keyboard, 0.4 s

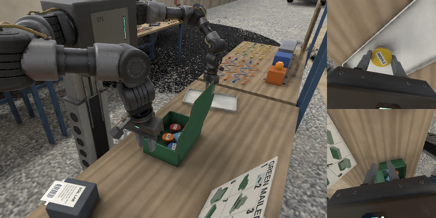R -43 456 500, 9 98 17, -87 0 49, 30. L 305 636 1213, 0 100 -1, 35 -1 -94, 54. Base. Camera 1483, 1 54 84, 100 -2 0

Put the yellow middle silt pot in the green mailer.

L> a8 r81 s14 x13
